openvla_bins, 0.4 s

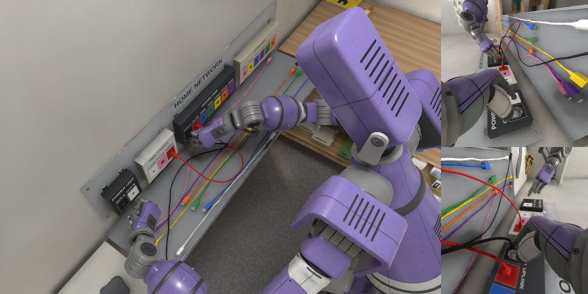R -84 -36 1191, -61 -8 79, -63 65 -43, 0, tips 16 38 123, 16 60 125, 6 45 63, -10 43 56. L -253 193 1041, -68 -8 73, -57 68 -45, 11, tips 15 -28 124, 15 -66 126, 7 -44 75, -10 -40 66. Base. Camera 1077, -3 -57 -82

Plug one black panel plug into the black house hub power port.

123 124 131 128 128 128 0 128 128 128 128 127 128 128 128 128 128 128 128 128 128 128 128 128 128 30 128 128 128 128 128 128 128 128 128 128 128 128 128 128 128
